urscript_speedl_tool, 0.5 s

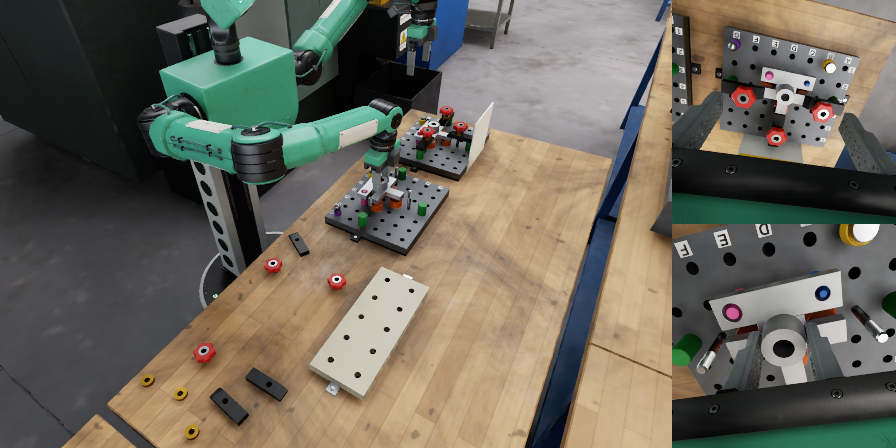R 98 737 972, 0 100 0, 57 1 82, 39. L 232 538 1306, -1 100 0, 51 0 86, 110. Base. Camera 824, -3 67 74, 100 4 0

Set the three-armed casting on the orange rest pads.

speedl(in_tool([0.000, 0.001, 0.018, 0.00, 0.00, 0.00]), a=5) # right
rq_move(188) # right
speedl(in_tool([0.000, 0.000, 0.000, 0.00, 0.00, 0.00]), a=5) # left
rq_move(0) # left
set_base([0.000, 0.000, 0.000])
